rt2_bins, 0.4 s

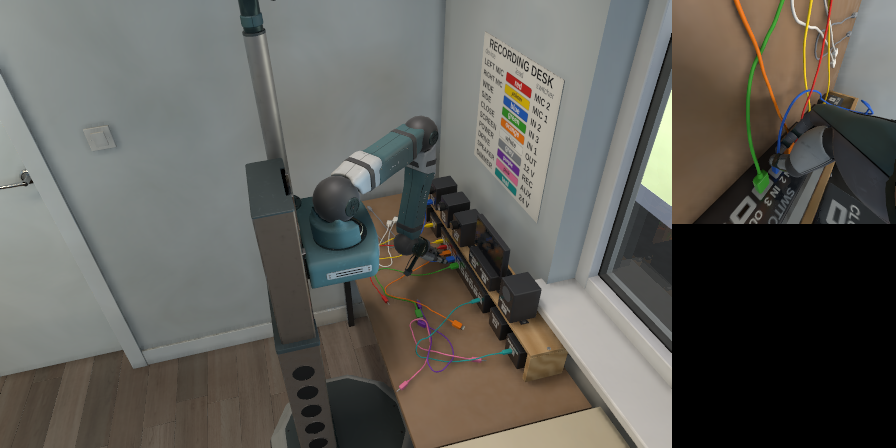R 439 226 43, 79 -17 -59, -1 96 -29, 0, tips 16 36 124, 16 55 125, 6 44 71. Base. Camera -80 -1004 1219, 10 79 -60, 98 -20 -9

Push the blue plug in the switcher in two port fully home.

0 127 128 128 127 128 128 244 128 123 129 127 132 129 128 128 129 128 128 128
